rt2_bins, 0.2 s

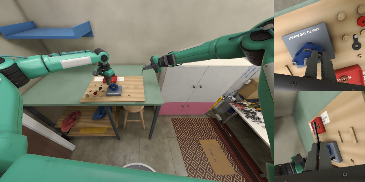R 761 20 178, 21 84 -50, -11 -48 -87, 4. L 640 276 102, 0 0 -100, 37 93 0, 8. Camera 138 10 535, 71 8 -70, 11 -99 0

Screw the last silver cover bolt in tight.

0 128 128 128 128 128 128 255 128 128 129 128 128 218 201
